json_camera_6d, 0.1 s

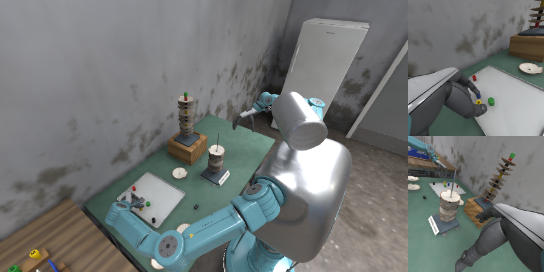R 247 -44 1153, -8 94 34, -99 -12 9, 96, tips 15 -13 123, 24 106 124, 7 106 125. L -316 328 914, 34 49 80, 66 48 -58, 16, tips 15 -25 124, 16 -68 125, 6 -44 75. Base. Camera 930, 4 -79 -61
{"right": {"position": [0.247, -0.044, 1.153], "rotation": [-0.127, 0.334, -0.934, -0.989, -0.118, 0.092], "gripper": 0.096, "thumb": [0.015, -0.013, 0.123], "index": [0.024, 0.106, 0.124], "middle": [0.007, 0.106, 0.125]}, "left": {"position": [-0.316, 0.328, 0.914], "rotation": [0.670, -0.725, 0.159, 0.658, 0.481, -0.579], "gripper": 0.016, "thumb": [0.015, -0.025, 0.124], "index": [0.016, -0.068, 0.125], "middle": [0.006, -0.044, 0.075]}, "base": [0.000, 0.000, 0.000]}

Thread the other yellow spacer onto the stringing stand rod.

{"right": {"position": [0.247, -0.044, 1.153], "rotation": [-0.127, 0.334, -0.934, -0.989, -0.118, 0.092], "gripper": 0.096, "thumb": [0.015, -0.012, 0.123], "index": [0.024, 0.106, 0.124], "middle": [0.006, 0.106, 0.125]}, "left": {"position": [-0.335, 0.347, 0.910], "rotation": [0.666, -0.728, 0.164, 0.665, 0.479, -0.573], "gripper": 0.016, "thumb": [0.015, -0.026, 0.124], "index": [0.016, -0.068, 0.125], "middle": [0.006, -0.044, 0.074]}, "base": [0.000, 0.000, 0.000]}
